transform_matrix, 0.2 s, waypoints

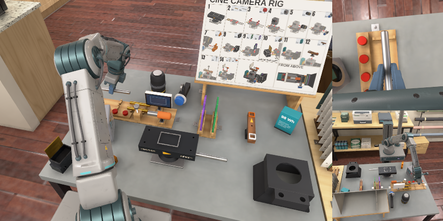R 642 252 97, 1 31 -95, 100 0 1, 14. Base. Camera -112 -196 795, 68 18 -71, 23 -97 -2
matrix: 0.001 1.000 0.007 0.642 0.951 -0.003 0.310 0.252 0.310 0.007 -0.951 0.097; gripper: 0.014
base: 0.000 0.000 0.000

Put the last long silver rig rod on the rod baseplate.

matrix: 0.001 1.000 0.003 0.623 0.951 -0.002 0.309 0.201 0.309 0.003 -0.951 0.134; gripper: 0.000
